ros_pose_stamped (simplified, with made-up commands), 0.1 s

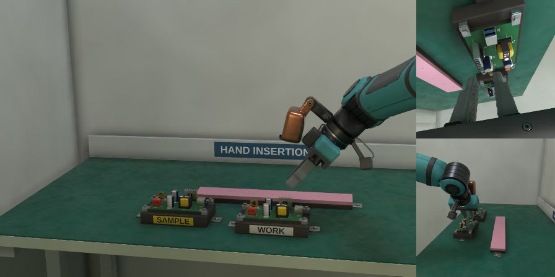R 302 298 103, -16 64 -75, -97 -24 0, 21. Camera -851 -83 491, 87 44 -24, 44 -90 -2
pose: {position: {x: 0.3022, y: 0.2979, z: 0.1026}, orientation: {x: -0.738, y: 0.577, z: 0.275, w: 0.216}}
gripper: {position: 0.0215}

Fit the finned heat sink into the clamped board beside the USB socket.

pose: {position: {x: 0.3002, y: 0.2744, z: 0.1410}, orientation: {x: -0.738, y: 0.577, z: 0.275, w: 0.216}}
